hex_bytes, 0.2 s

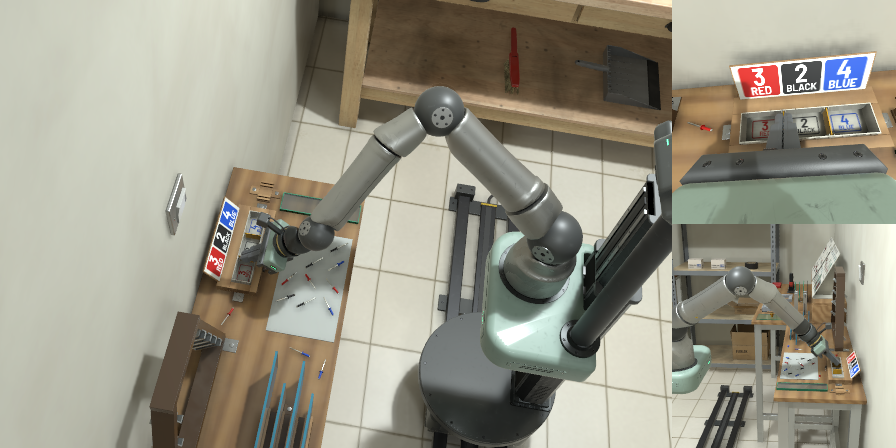R -107 1626 886, -69 71 12, 17 0 99, 1. Camera 1659, 5 86 52, 100 -6 0

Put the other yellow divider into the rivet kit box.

7FE80180481380981BE51
